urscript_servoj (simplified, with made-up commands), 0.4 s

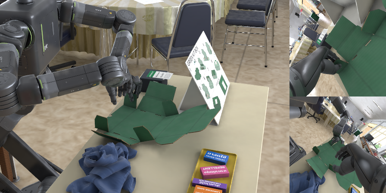R joints 70 73 -66 105 130 -70 -66, 382 -247 238, 0 25 -97, 1 97 25, 25, tips 15 27 124, 21 67 125, 4 67 125, -12 67 122, -28 69 109. L joints 77 19 -106 106 55 -109 142, 387 113 47, -11 9 -99, -58 -81 0, 0, tips 16 -43 123, 21 -55 126, 4 -53 124, -12 -51 120, -28 -51 110. Torso joints 314. Base. Camera 625 -1453 869, -10 88 -46, 99 12 0
right: servoj([1.2182, 1.2727, -1.1536, 1.8332, 2.2765, -1.2149, -1.1487])
right: rq_move(188)
right: set_thumb([0.015, 0.027, 0.124])
right: set_index([0.021, 0.067, 0.125])
right: set_middle([0.004, 0.067, 0.125])
right: set_ring([-0.012, 0.067, 0.122])
right: set_little([-0.028, 0.069, 0.109])
left: servoj([1.3458, 0.3305, -1.8527, 1.8414, 0.9665, -1.9043, 2.4862])
left: rq_move(255)
left: set_thumb([0.016, -0.043, 0.123])
left: set_index([0.021, -0.055, 0.126])
left: set_middle([0.004, -0.053, 0.124])
left: set_ring([-0.012, -0.051, 0.120])
left: set_little([-0.028, -0.051, 0.110])
set_torso([0.314])
set_base([0.000, 0.000, 0.0000])

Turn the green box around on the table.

right: servoj([1.2167, 1.2724, -1.1544, 1.8326, 2.2762, -1.2140, -1.1501])
right: set_thumb([0.015, 0.026, 0.124])
right: set_index([0.021, 0.066, 0.125])
right: set_middle([0.004, 0.066, 0.125])
left: servoj([1.3726, 0.3260, -1.8737, 1.8473, 0.9924, -1.8903, 2.4980])
left: set_thumb([0.016, -0.047, 0.122])
left: set_index([0.021, -0.051, 0.125])
left: set_middle([0.004, -0.052, 0.124])
left: set_little([-0.028, -0.052, 0.110])
set_base([0.000, 0.000, 0.0003])
